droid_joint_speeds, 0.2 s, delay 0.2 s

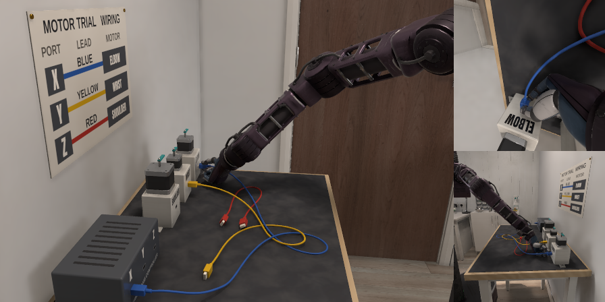R joints -23 73 -20 65 12 -37 -64, 235 -733 39, 24 -97 -5, -1 4 -100, 0, tips 13 30 104, 13 48 105, 6 37 53, -8 35 49, -17 32 45. Torso joints 725. Base. Camera 794 264 497, -51 -79 -34, -84 54 1

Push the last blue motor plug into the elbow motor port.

[0.20, -0.04, -0.09, -0.14, 0.13, 0.03, -0.27, 0.99, 0.000, 0.000, 0.000, 0.000, 0.000, 0.000, 0.000, 0.000, 0.000, 0.000, 0.000, 0.000, 0.000, 0.000, 0.000, 0.000, -0.002, 0.000, 0.00]
